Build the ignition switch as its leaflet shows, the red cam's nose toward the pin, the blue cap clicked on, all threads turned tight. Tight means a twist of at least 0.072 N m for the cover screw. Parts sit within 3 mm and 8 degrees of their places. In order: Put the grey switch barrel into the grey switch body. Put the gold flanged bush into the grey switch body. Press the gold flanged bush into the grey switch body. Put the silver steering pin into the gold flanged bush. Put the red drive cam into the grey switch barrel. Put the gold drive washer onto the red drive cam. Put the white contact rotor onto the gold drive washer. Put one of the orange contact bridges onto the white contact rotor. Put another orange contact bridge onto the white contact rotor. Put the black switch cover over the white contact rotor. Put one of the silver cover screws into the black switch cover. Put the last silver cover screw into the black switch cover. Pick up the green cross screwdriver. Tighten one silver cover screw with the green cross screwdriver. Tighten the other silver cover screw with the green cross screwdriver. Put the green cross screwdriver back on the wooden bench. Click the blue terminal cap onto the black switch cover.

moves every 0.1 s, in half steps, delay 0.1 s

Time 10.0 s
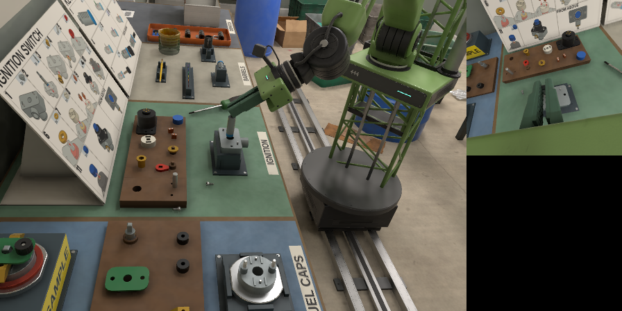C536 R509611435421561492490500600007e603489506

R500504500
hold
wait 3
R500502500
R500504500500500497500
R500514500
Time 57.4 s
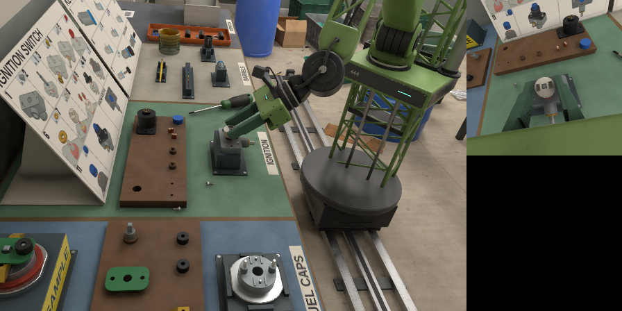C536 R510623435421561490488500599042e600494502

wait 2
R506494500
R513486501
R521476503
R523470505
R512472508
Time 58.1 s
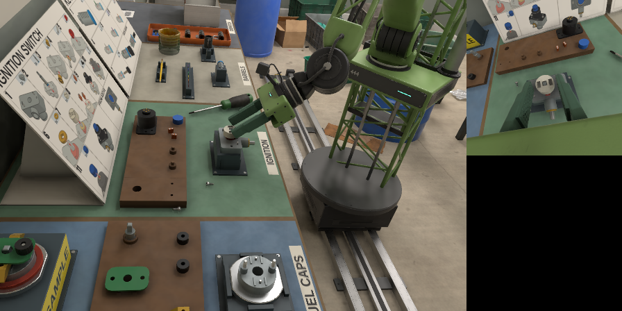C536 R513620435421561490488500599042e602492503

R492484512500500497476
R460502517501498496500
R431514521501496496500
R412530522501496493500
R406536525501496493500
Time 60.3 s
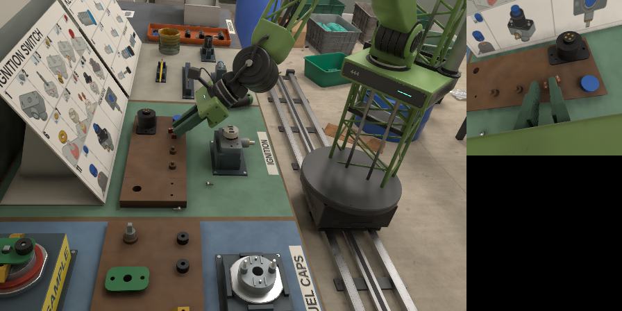C536 R478633443427567487483500598018e577505508

R494502500
hold
hold
hold
R500500500500500500482
hold
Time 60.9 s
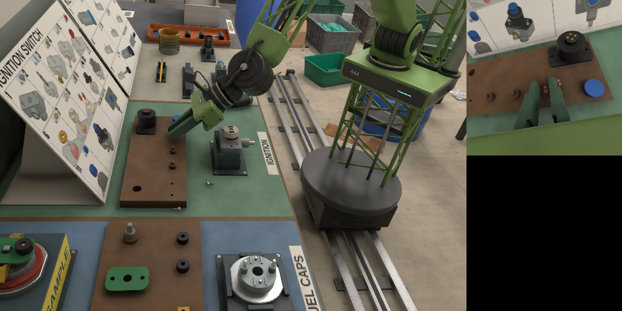C536 R476635443427567487483500598018e576507508

hold
hold
hold
hold
hold
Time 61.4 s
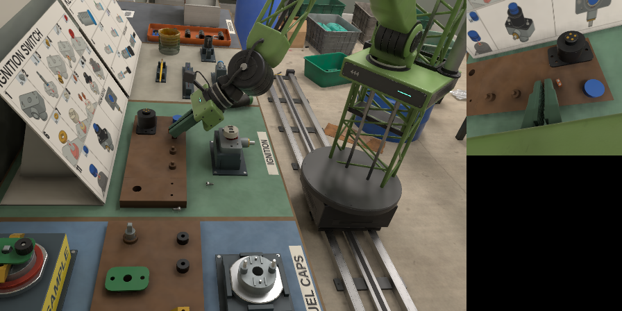C536 R476635443427567487483500598005e576507508

hold
R500492500
R501482499
R511468497
R527458492500502500500
R549448483500504500500
R568450476500504500500
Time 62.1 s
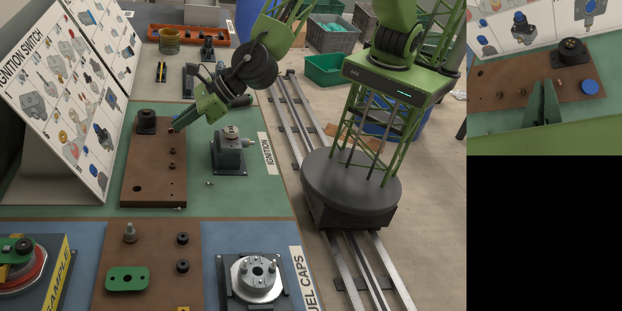C536 R479628443427567487483500599005e579502509

R585452473500504500500
R594458470500504500500
R589468468501504499500
R578482475501504499500
R555498482
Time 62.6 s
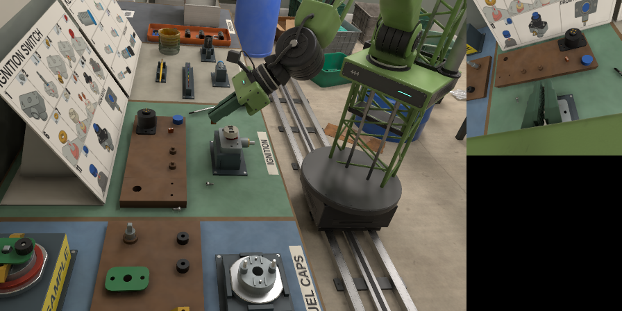C536 R501617435426567490486500599005e596492507

R532510489500502500500
R513518495
R504514498
hold
R500502500
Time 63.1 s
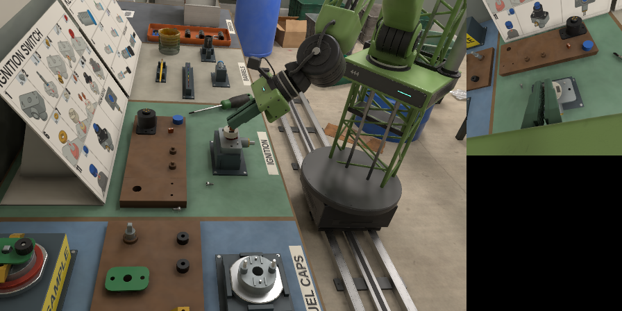C536 R510618432426567491488500599005e601492504

hold
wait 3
R500502500
R500504500
R501504499
R501506499
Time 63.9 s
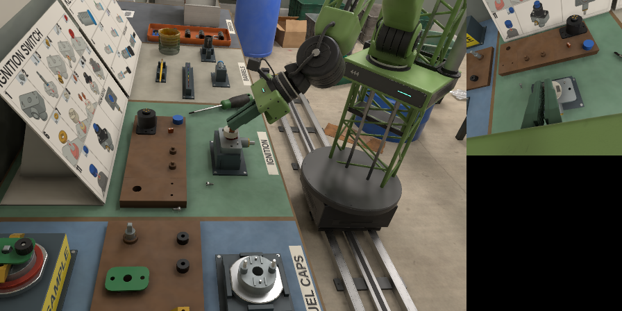C536 R510619432426567491488500599005e600492504

R500508500
R500510500
R501506501
hold
R500502500
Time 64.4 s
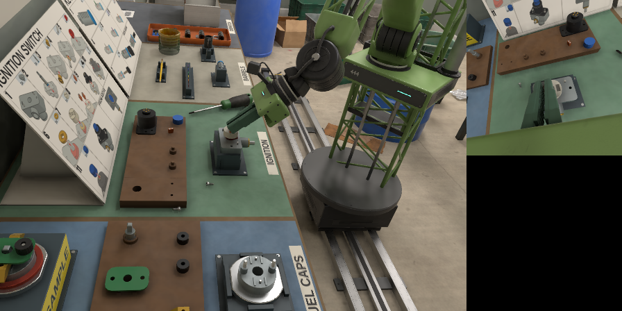C536 R510621432426567491488500599005e600493503

hold
hold
hold
R500502500500500500510
R500502500500500500506
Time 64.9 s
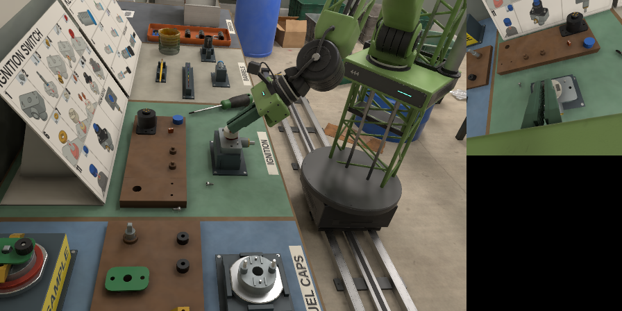C536 R510621432426567491488500599005e600493503

hold
hold
hold
hold
R504494501
R510486501
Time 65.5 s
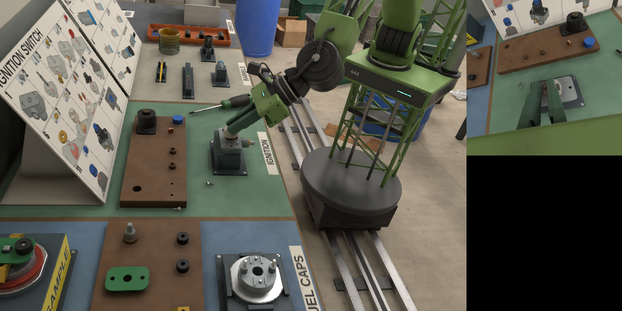C536 R510621432426567491488500599012e600493503

R516478504500498500500
R514474508500496500506
R495480517500494503500
R471494528500490506500
R441512538499486507500
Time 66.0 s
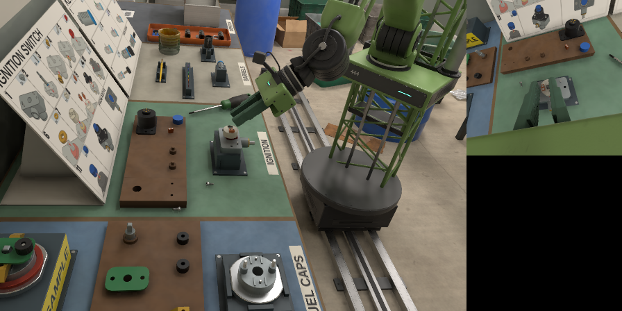C536 R511616435425566488484500599018e602489506

R424520544499482507500
R415532547499480504500
R417536545497480503500
R421538541499484501500
R432538532499486501500
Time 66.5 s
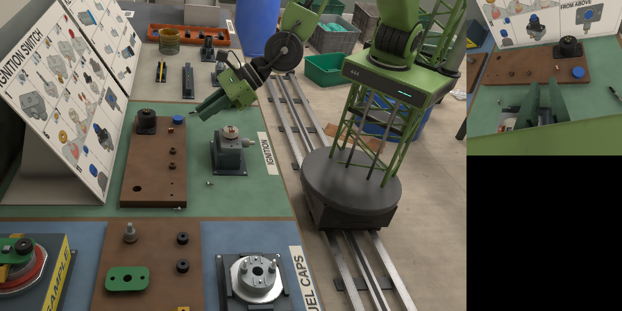C536 R490623447426562475468500595018e587492514

R451528520499490501500
R466524510500494500500
R482514502
R490508499
hold
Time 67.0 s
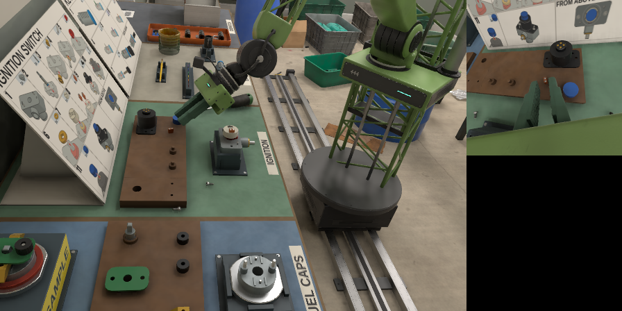C536 R480629451427562470462500593018e576498518

hold
hold
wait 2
R493506499
R487512496
R480518492
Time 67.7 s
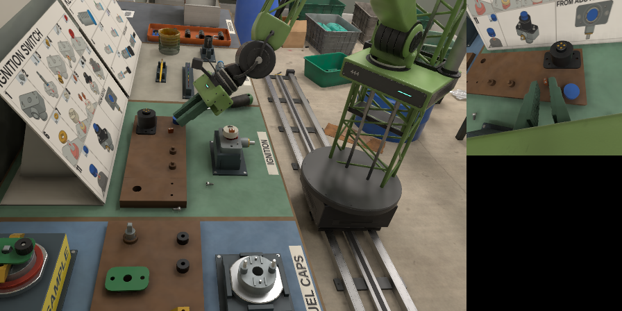C536 R479630450427562470462500593018e575499517

R476520491
R478516491
R487510493
R494504497
hold
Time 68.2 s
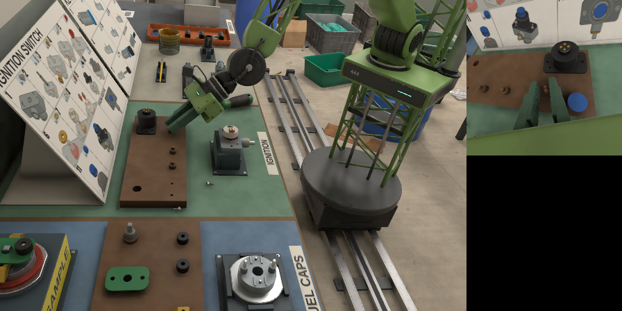C536 R474634448427562470462500593018e572504515

hold
hold
R500500500500500500482
hold
hold
hold
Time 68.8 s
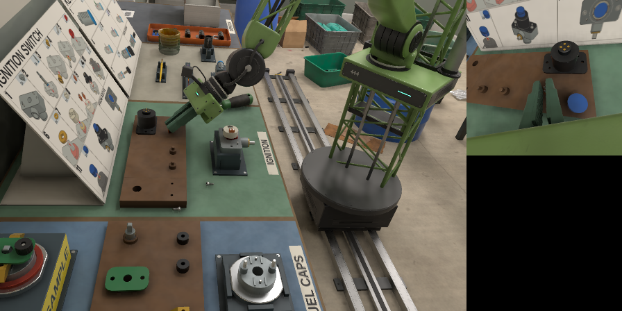C536 R474635448427562470462500593006e571504515

hold
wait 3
R503492500
R507482498
R520470494499504501500
R536464487499508501500
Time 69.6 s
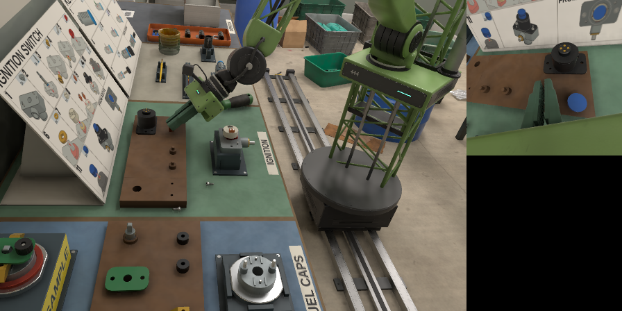C536 R474633448427562470462500593005e572503516

R562456481499514501500
R580454476500518500500
R591458473500520500500
R592462471500520500500
R587472474503520500500
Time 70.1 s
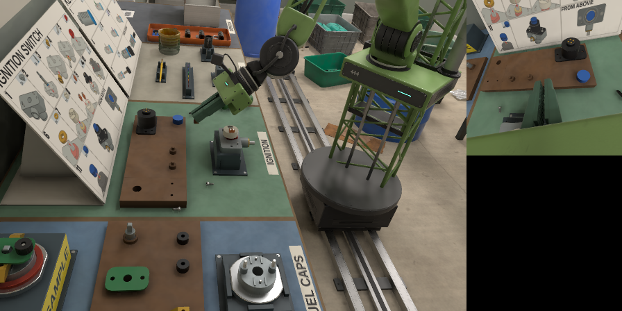C536 R492621443423560479474501597005e588494512

R574480479503518497500
R552494485503512497500
R529502492501506499500
R513510495500504500500
R504508498
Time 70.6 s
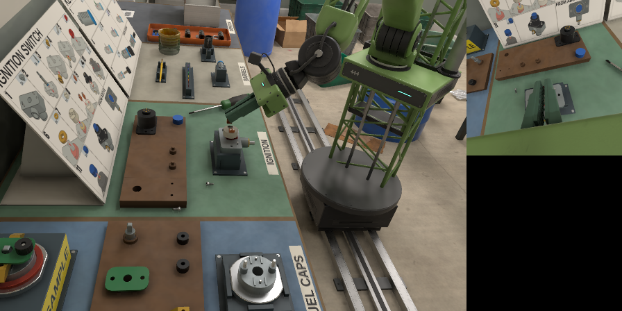C536 R508617438422562490487500599005e600490506

hold
hold
hold
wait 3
R500500500500498500500
R500502500
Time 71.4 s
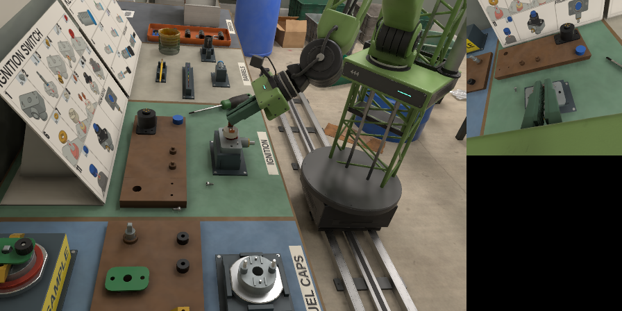C536 R509618438422561490488500599005e600491505

R500504500501498499500
R500508500
R499508501
R500508500
R500506500
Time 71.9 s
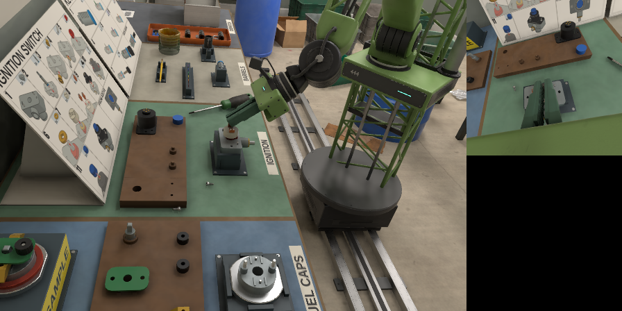C536 R509619438422562490487499599005e600491505

hold
hold
hold
hold
R500500500500500500510
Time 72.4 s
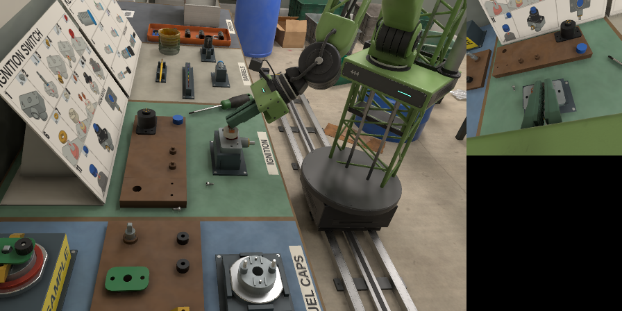C536 R509620438422562490487500599005e600492505

R500500500500500500506
hold
hold
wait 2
R506494500
R509488503
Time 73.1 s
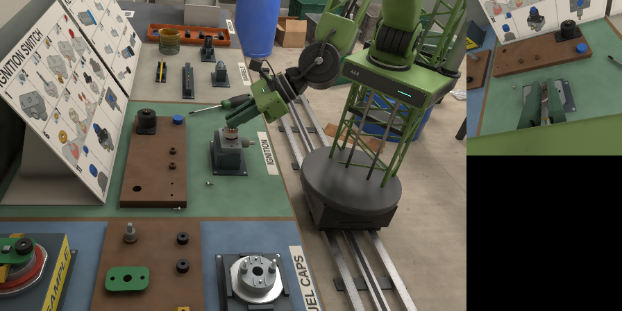C536 R509620438422562490487500599012e600492505

R503482508
R491484513500500500540
R463492523500500500540
R435502532500502500540
R412512539499504499538
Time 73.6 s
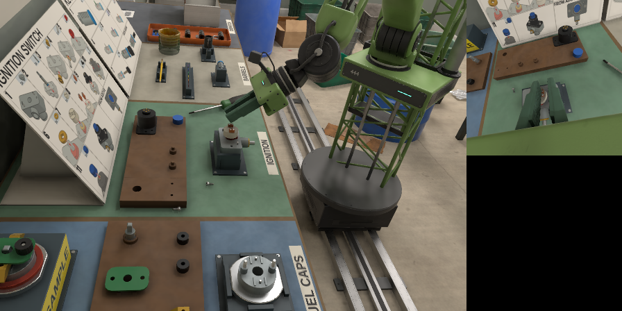C536 R507617440422562490486499599019e599489508

R404518539
R400522540500502500500
R400522540
R406522536
R418522530500500503500
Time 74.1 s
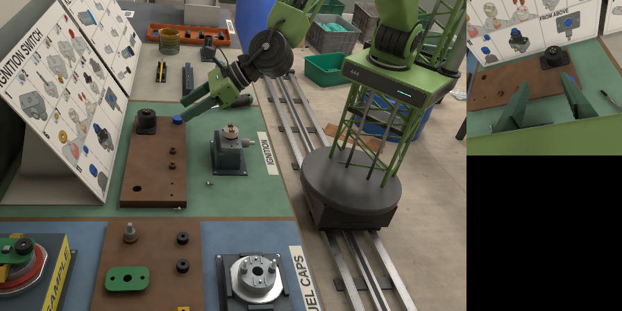C536 R481622451422562492489500599057e583496513

R440520521
R459518511
R476512505
R490508499
R499504499
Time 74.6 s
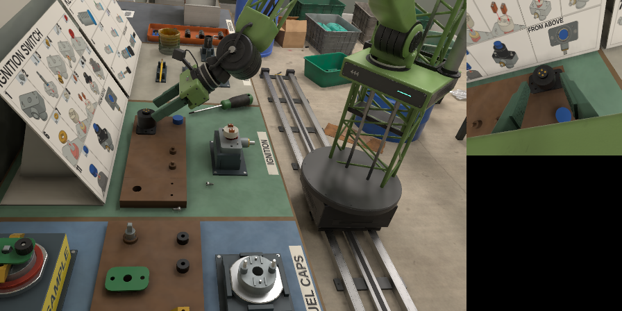C536 R466627456422562492489500599057e572503516

R500502500500502500500
R500500500
hold
hold
R493504499
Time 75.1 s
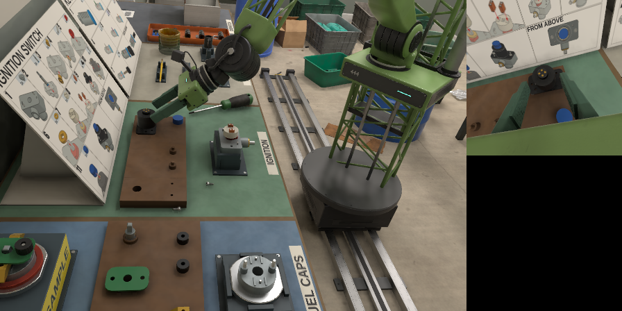C536 R465627456422562492490500599057e572504515

R486512498499500499500
R477520498
R474520498
R477516498
R484510499
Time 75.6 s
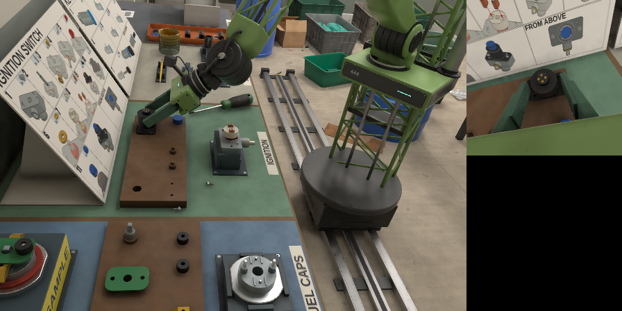C536 R460631456422562492490500600057e569507514

R494504500
hold
R500500500
hold
R500500500500500500460
R500500500500500500460
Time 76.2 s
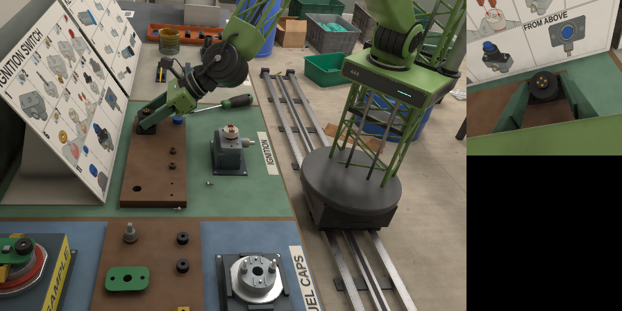C536 R459632455422562492490500599057e567509514

R500500500500500500460
R500500500500500500460
R500500500500500500490
R500500500500500500490
R500500500500500500490
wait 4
R503492500
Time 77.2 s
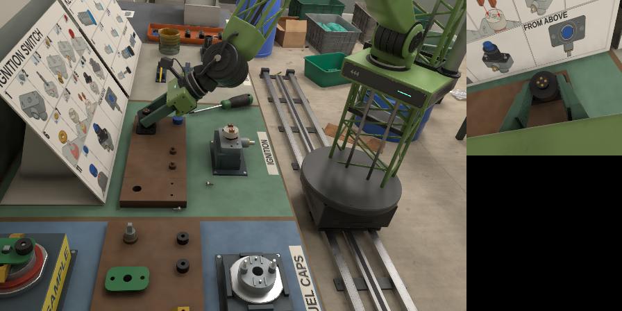C536 R459632455422562492490500599044e567509514

R508482497
R525470491
R545462481
R570456472
R588454464
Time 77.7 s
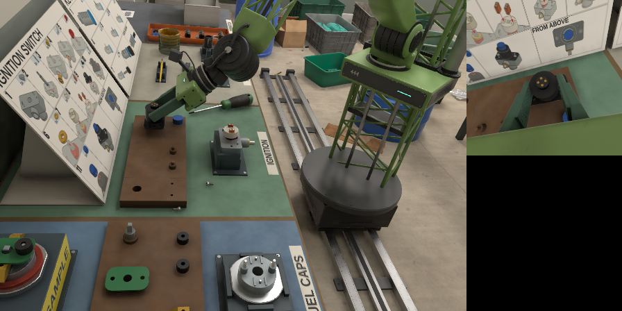C536 R464627453422562492490500599044e572504514

R599458461
R603460459
R605462458
R603466459
R595480463
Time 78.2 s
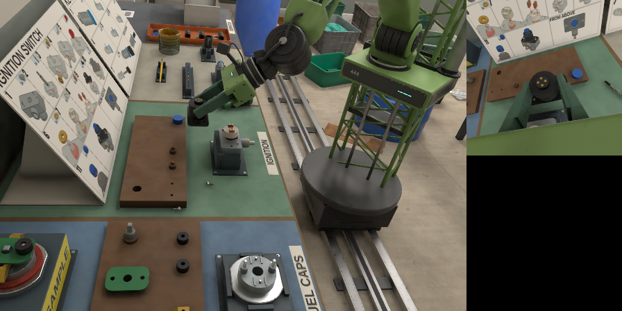C536 R494614442422562492490500599044e591493510

R582496467501500501500
R557516477
R536532485
R517536494
R506530497
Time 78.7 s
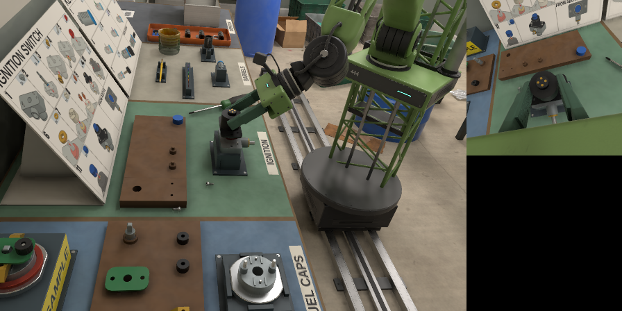C536 R510617435421561492490500599044e602490505

R499516501
hold
hold
hold
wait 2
R499500499499498499500
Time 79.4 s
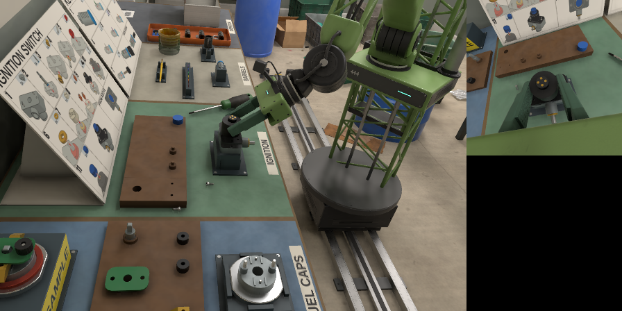C536 R511620435421561492490500599044e601493503

R500502497
R500506500
R500510500
R500510500
R500510500
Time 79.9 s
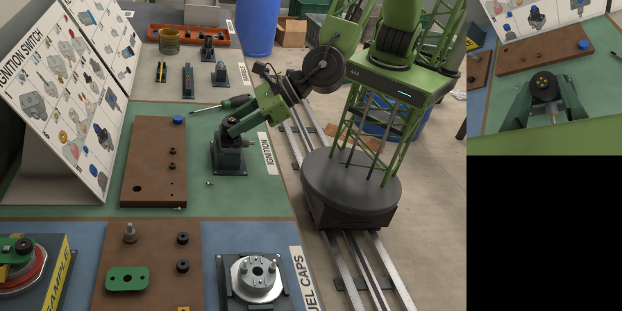C536 R511621435422562491489500599044e601493503

R500508500
hold
hold
R500500500501500499510
R500500500500500497509
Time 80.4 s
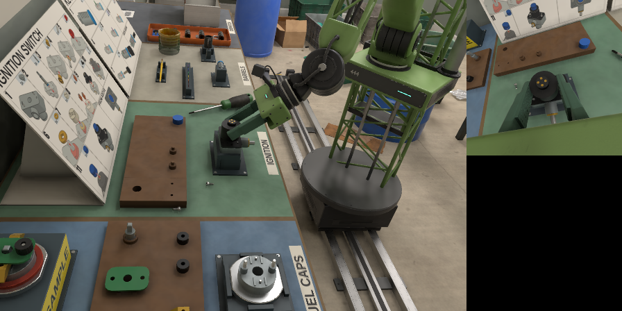C536 R511622435422562491489500599044e600494502

hold
hold
hold
hold
R506494500
R513488501
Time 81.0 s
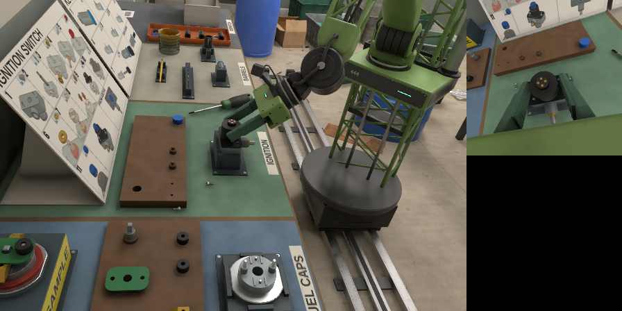C536 R511622435423563491489501599053e600494502

R523476502
R528468505
R530462503503502500500
R524464498506504500500
R509474487510508495500
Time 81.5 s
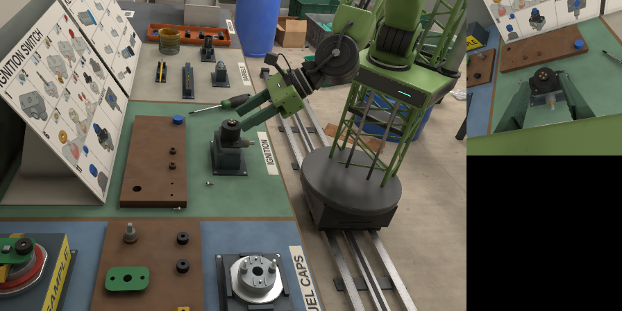C536 R517615436423563492489500599053e606488505

R494484480514512491463
R478500474518514484500
R471508470519514479500
R468518467517510472500
R470526464514508464500
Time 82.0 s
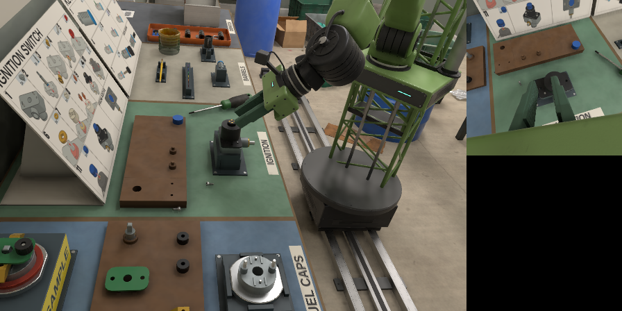C536 R513613429432572511500485599019e605493500

R472532463508504459500
R473540459504498455500
R474546457500492450500
R476550453492486446500
R477552454487484450500
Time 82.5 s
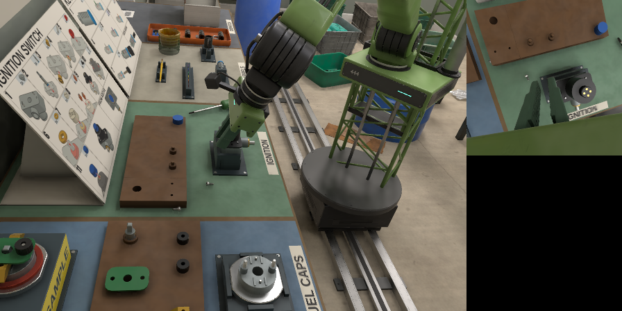C536 R506623418467593515491481598016e590510493

R479552458483482454500
R485548467483484462500
R489542479488488475500
R497530489492494488500
R500518497
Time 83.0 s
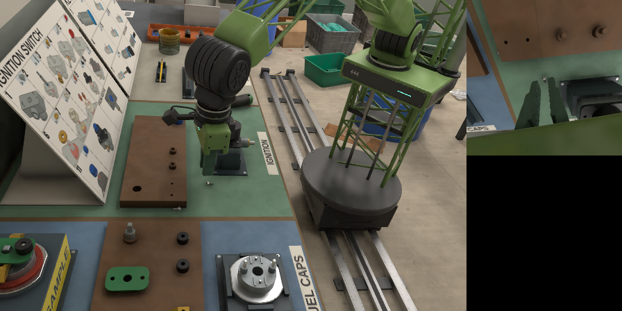C536 R502634409498600501475498597016e573530491

R499510501
hold
hold
hold
hold
hold
